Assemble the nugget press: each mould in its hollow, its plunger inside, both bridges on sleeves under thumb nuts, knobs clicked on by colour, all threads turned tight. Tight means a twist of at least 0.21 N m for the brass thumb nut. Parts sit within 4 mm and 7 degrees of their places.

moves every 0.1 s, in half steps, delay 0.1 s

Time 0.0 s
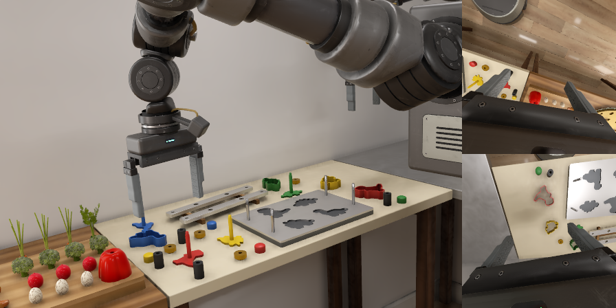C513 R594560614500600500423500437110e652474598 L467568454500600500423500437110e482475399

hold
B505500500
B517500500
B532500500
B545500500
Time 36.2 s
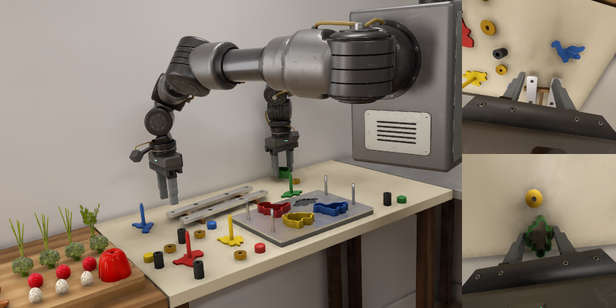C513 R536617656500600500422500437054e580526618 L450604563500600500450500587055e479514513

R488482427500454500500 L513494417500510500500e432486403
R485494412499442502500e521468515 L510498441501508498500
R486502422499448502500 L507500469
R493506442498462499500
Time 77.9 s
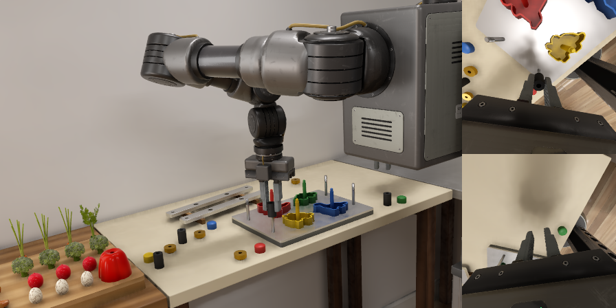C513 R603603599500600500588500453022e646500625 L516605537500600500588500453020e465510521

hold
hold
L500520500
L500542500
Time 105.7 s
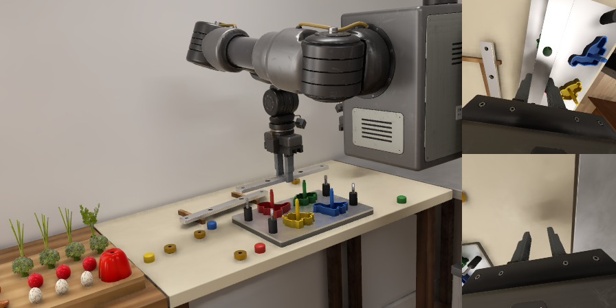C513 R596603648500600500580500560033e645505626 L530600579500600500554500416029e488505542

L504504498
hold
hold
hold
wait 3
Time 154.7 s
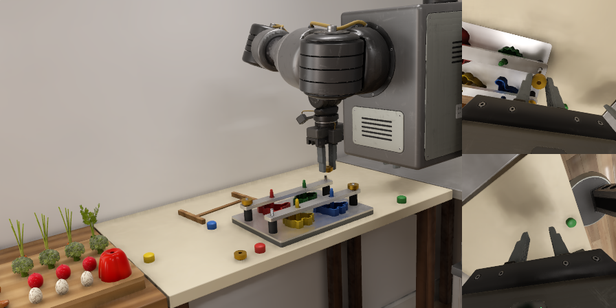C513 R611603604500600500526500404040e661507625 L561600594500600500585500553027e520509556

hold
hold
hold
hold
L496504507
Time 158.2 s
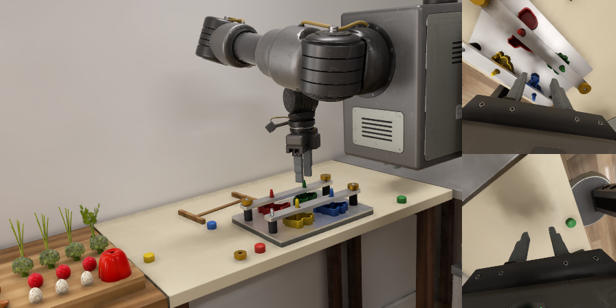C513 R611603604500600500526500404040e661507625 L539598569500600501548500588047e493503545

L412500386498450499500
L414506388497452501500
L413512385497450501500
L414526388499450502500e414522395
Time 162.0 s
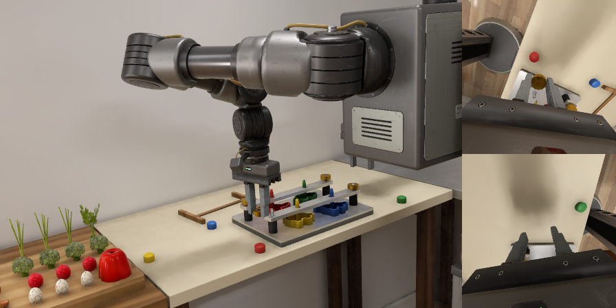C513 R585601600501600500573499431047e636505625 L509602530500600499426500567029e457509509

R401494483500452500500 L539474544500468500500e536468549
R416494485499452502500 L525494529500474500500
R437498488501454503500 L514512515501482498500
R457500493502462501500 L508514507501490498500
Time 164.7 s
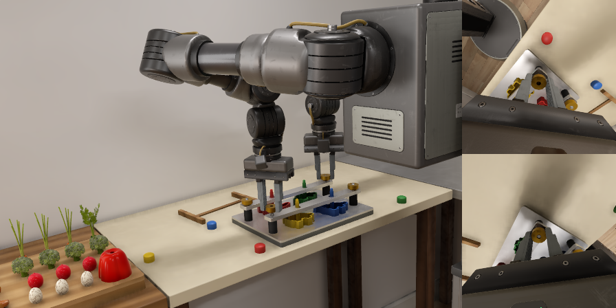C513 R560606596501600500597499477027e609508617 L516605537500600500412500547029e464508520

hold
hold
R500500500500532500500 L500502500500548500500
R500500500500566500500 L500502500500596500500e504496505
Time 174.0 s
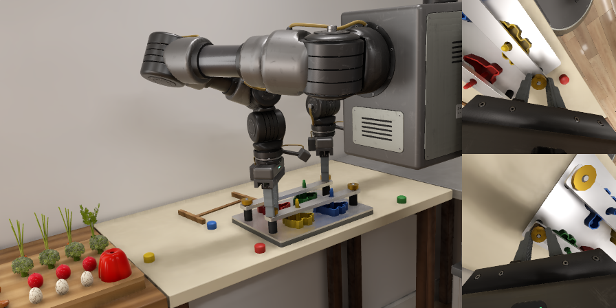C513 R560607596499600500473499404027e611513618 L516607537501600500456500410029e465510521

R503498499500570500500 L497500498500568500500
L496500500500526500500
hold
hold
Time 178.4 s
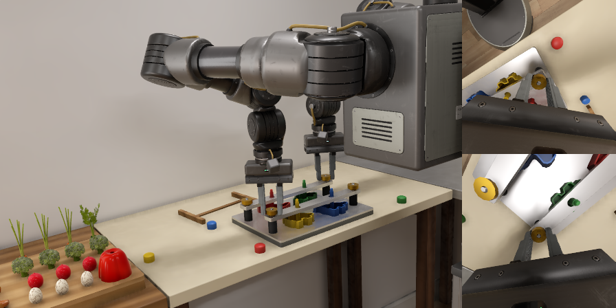C513 R560607597500600500400500501027e604496612 L516607537500600499402500518029e465510521

R501500498500590500500 L498500499500590500500
R501500498500610500500 L498500499500612500500e500498500
R498500499500616500500 L498500499500616500500
R498500499500616500500 L500500500500616500500e502496504
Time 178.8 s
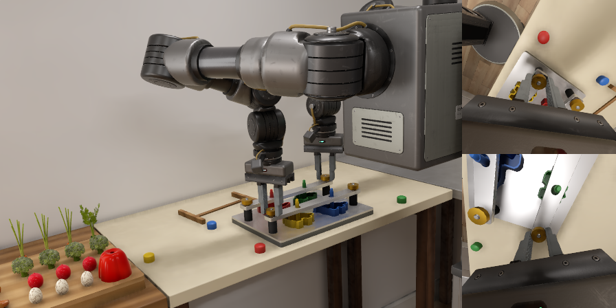C513 R561607597500600500415500552027e606499614 L516607537500600500425500566029e465510521

R498500499500614500500 L500500500500616500500
R498500499500612500500 L501500498500614500500
R497500501500614500500 L501500498500614500500e498498499
R497500501500614500500 L499500497500614500500
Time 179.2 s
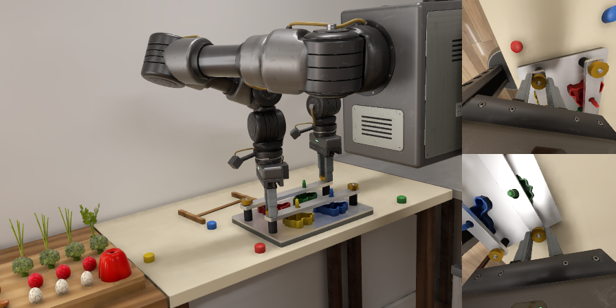C513 R561607596500600500483500599027e608505616 L516607537499600500501500600029e465510521

R497500501500614500500 L499500497500614500500
R499500502500612500500e505516503 L500500496500614500500e500498500
R499500502500614500500 L500500496500616500500
R499500502500614500500 L500500496500614500500
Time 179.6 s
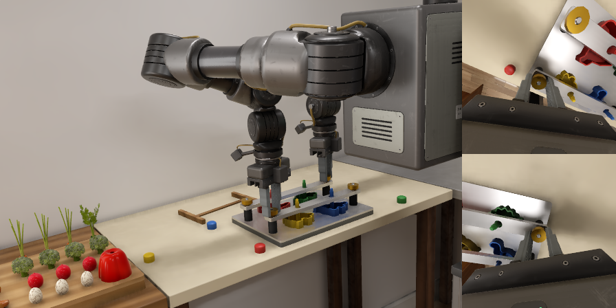C513 R561607596500600500562500578027e610509617 L516607537499600500575500566029e465510521

R498500503500614500500 L499500495500614500500e499500497
R498500503500614500500e502504501 L499500495500614500500
R500500504500616500500e500492500 L499500495498616499500
R501500503501614498500 L499500495497612501500
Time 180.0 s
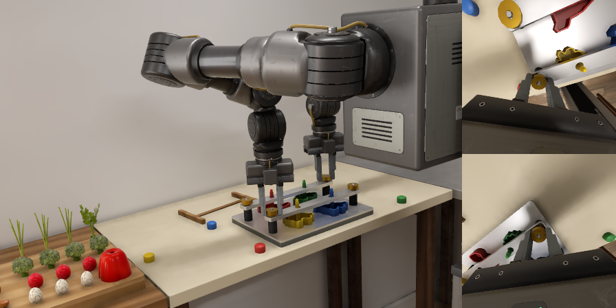C513 R560607596500600500600500505027e611513618 L516607537500600501599500487029e465510521

R501500503501614498500e501498503 L498500496499614502500
R501500503500612500500 L496500495499614502500
R501500503500616500500e503506502 L496500495499616502500e500494500
R501500503500616500500e500490500 L496500495499614502500
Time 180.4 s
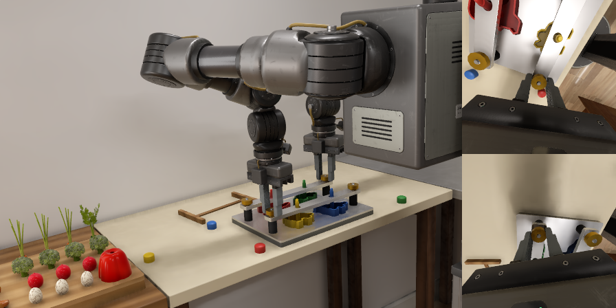C513 R560607596500600500571500430027e611513618 L516607537501600501557500418029e464510521

R502500501498614499500 L496500495499614502500
R502500501498614499500e505504503 L495500497499616502500
R502500501498612499500e502498501 L495500497501614503500
R502500501498614499500e502500501 L497500498502616501500
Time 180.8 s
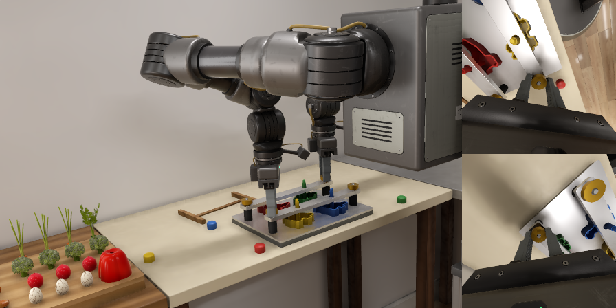C513 R560607596499600500494500400027e611513618 L516607537501600500476500403029e465510521

R503500499498606499500 L497500498500606500500
R503500499498568499500 L497500498500566500500
R503498499498526499500 L497500498500526500500
hold
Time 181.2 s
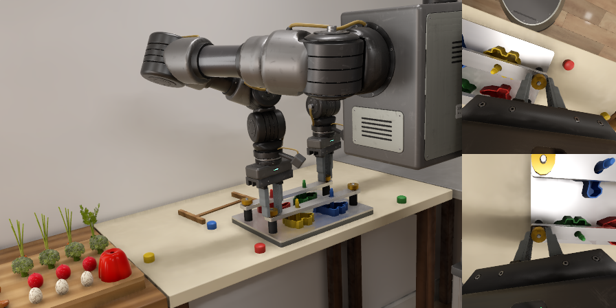C513 R560607597500600500431500428027e612515618 L516607537501600500419500442029e465510521

hold
R501498498500500500510 L497500498500498500510
R501498498500498500509 L497500498500498500507
R501498498498498499500
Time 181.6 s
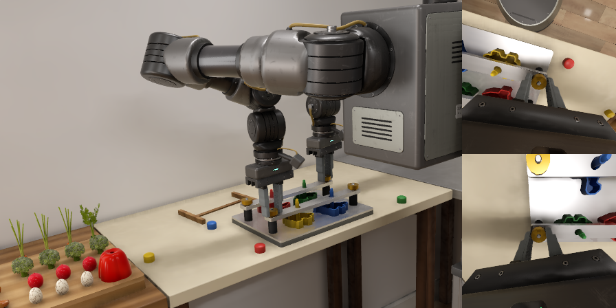C513 R560607597500600500429500430027e612515618 L516607537501600500417500444030e465510521

hold
R500500500500492500500 L502500501500494500500
R502500501500452500500 L502500501500466500500
R500500500500410500500e497482498 L502500501500436500500e504494505
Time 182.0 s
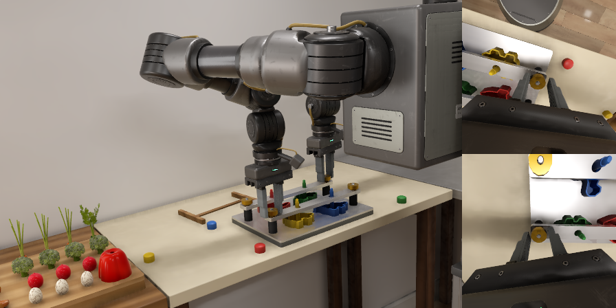C513 R560607596500600500434500425036e612515618 L516608536501600500420500440036e464510521

R500500500500390500500 L500498500500422500500
R501500498500388500500e491474495 L500498500500420500500
R501500498500388500500 L498500499500420500500
R500500500500386500500 L500500500500420500500
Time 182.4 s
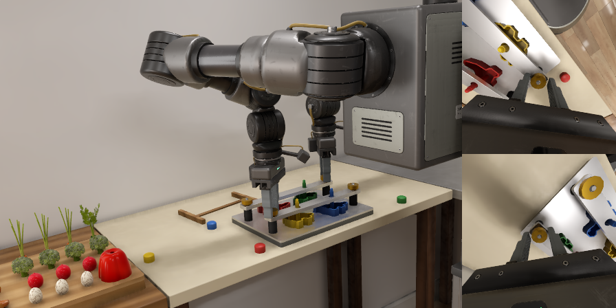C513 R561607596500600500508500400036e610510617 L516607537501600500466500406036e465509521

R500498500500384500500e493476496 L500500500500418500500
R500500500500384500500 L500500500500418500500
R500500500500388500500e487472490 L500500500500420500500
R500500500500386500500 L500500500500418500500
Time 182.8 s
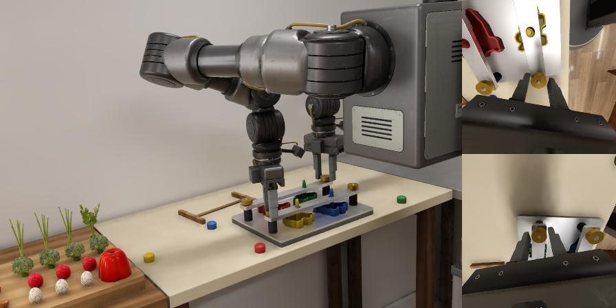C513 R560607596500600500580500440036e608506616 L516607537501600500525500403036e464510520

R500498500500388500500 L500498500500420500500e505496503
R500498500500386500500 L500498500499420502500
R502500501500384500500e489476491 L501500498500418500500
R500500500500386500500 L502500501500418500500
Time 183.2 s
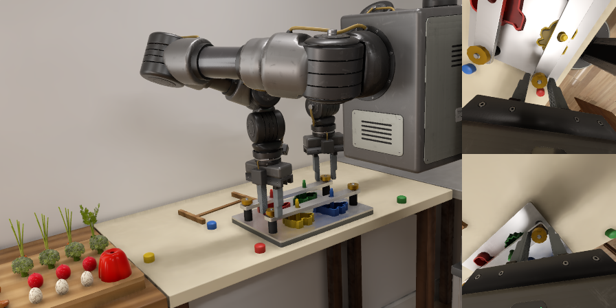C513 R560607596501600500598499520036e606501614 L516607537500600500576500434036e465510521

R498500499500388500500e497492498 L500502500500418500500
R501500498500388500500 L500500500500420500500
R502500501500386500500e503498502 L500498500500420500500
R500500500500386500500e502500501 L501500498500420500500
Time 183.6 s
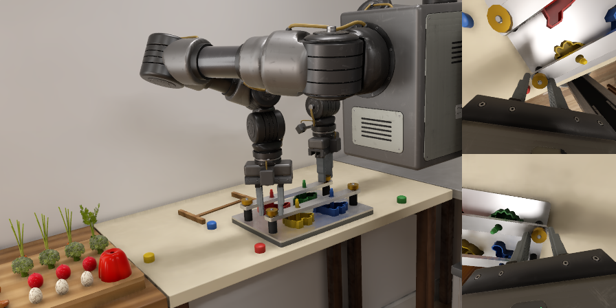C513 R560607596500600501550499586036e604498613 L516607537500600500599500489036e464510521

R500500500500386500500 L501500498499418502500
R500498500500386500500e503500502 L500500500499418502500e504496505
R500498500500384500500 L500498500500418500500
R500500500500386500500e503504502 L500500500500418500500
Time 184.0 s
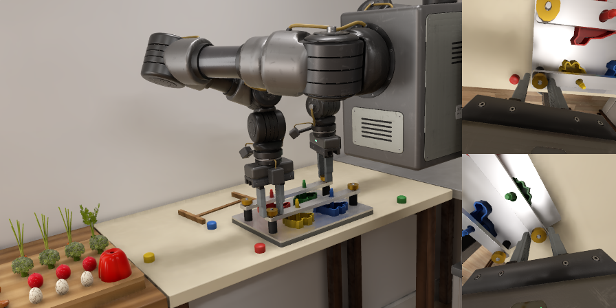C513 R560607596500600501469499595036e605498613 L516607536500600500588500548036e465510521

R500500500500386500500 L500500500500420500500
R500500500500384500500e502502501 L500500500500420500500
R500500500500386500500e502504504 L500500500500418500500
R500500500500394500482 L500500500500424500483
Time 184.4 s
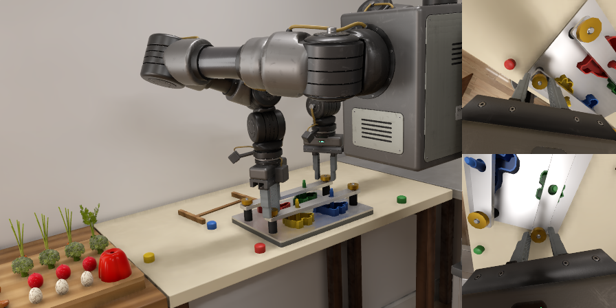C513 R560607596500600501408499539036e605497613 L516607537500600500546500589036e465510521

R500500500500432500500 L500500500500452500500
R500500500500476500500
R500500500 L499500497
R500500500500508500500 L499500497499506502500
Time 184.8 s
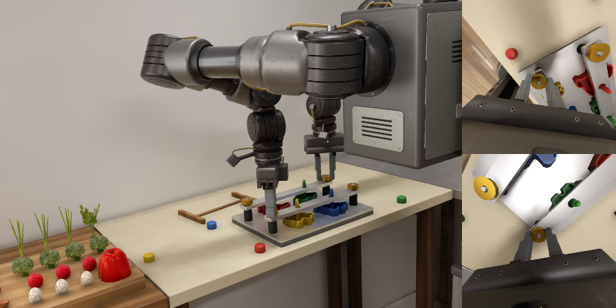C513 R560607597499600500400499499027e604497613 L516607537500600500518500598029e464511521

R500500500500548500500 L499500497499532502500
R500500500500590500500 L499500497500562500500e502494501
R500500500500610500500 L499500497500578500500
R500500500500614500500 L499500497500582500500
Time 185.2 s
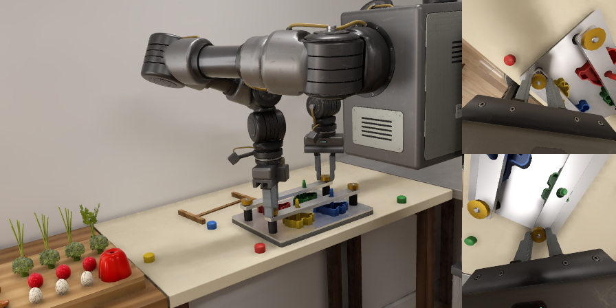C513 R561607596500600500409499542027e606499614 L516607537500600500546500589029e465510521

R500500500500616500500 L499500497500582500500
R500500500500614500500e509520508 L499500497500580500500
R500500500500614500500 L499500497500582500500
R500500500500614500500 L498500496500582500500e502494501
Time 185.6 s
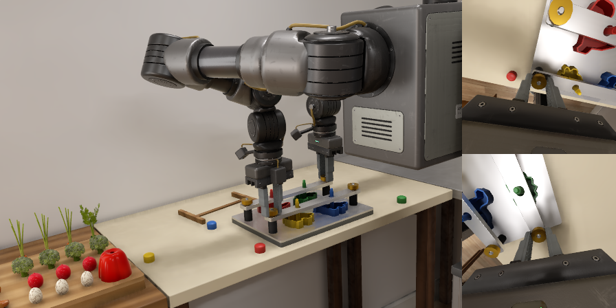C513 R561607596500600501472499596027e608504616 L516607537500600500587500549029e465510521

R499500502500614500500 L498500496500580500500
R499500502500616500500 L498500496500582500500
R499500502500616500500 L498500496500582500500
R499500502500614500500e509518505 L498500496500582500500
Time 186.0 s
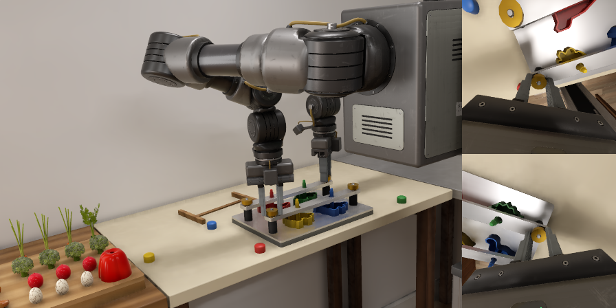C513 R561607596500600500553499585027e609509617 L516607537500600501600500492029e465510521

R499500502500614500500 L498500496499582502500
R499500502500616500500 L498500496499582502500
R499500502500616500500e503500502 L498500496499582502500e502494504
R501500503500614500500 L498500496499582502500
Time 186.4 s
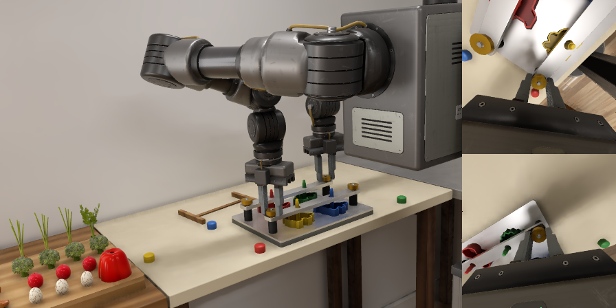C513 R560607596501600500599499516027e611514618 L516607537500600501579500439029e464510521

R501500503500614500500e505504503 L498500496499582502500
R501500503500616500500e502492501 L498500496499582502500
R501500503500616500500 L498500496500582500500
R501500503500614500500e504504500 L498500496500580500500
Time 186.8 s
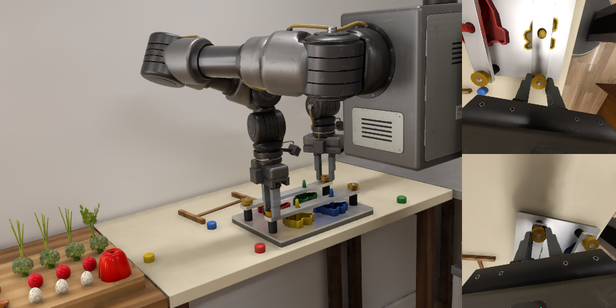C513 R560607596500600499578500437027e611513618 L516607537501600500532500405029e465510521

R501500503500614500500e500494500 L497500498499580502500e498500499
R502500501500614500500 L497500498501576503500
R502500501500614500500e502502501 L499500497500552500500e503494502
R502500501500614500500e498494499 Le503492502
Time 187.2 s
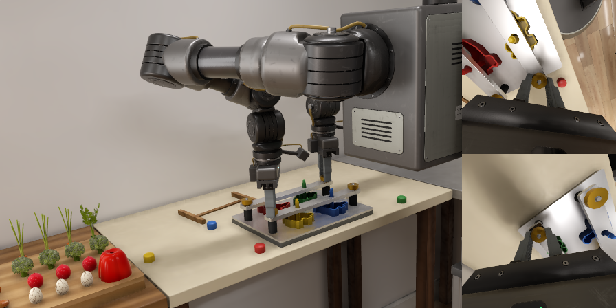C513 R560607596500600500504500400027e611514618 L515608537500600501479501402027e464510521

R502500501500614500500
R502500501500608500500
R502500501500568500500
hold
